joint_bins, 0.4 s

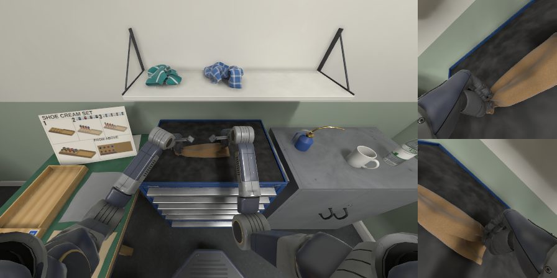R joints -30 34 24 86 -10 -75 -4, 598 -79 1004, 8 4 -100, 99 14 8, 0, tips 16 44 121, 20 58 125, 5 55 124, -12 53 122, -28 55 109. L joints 32 41 -56 87 19 -75 30, 587 154 979, 0 -4 -100, -100 0 0, 0, tips 15 -36 125, 22 -51 126, 4 -50 125, -13 -47 122, -27 -49 110. Torso joints 687. Base. Head 0 46. Camera 115 1 1550, 70 0 -72, 0 -100 0

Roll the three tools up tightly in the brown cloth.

128 128 128 128 128 128 128 0 128 128 128 128 128 128 128 128 128 128 128 128 128 128 128 131 124 127 134 126 126 128 61 126 152 133 129 104 132 128 113 130 128 113 128 127 111 128 128 128 128 128 128 128
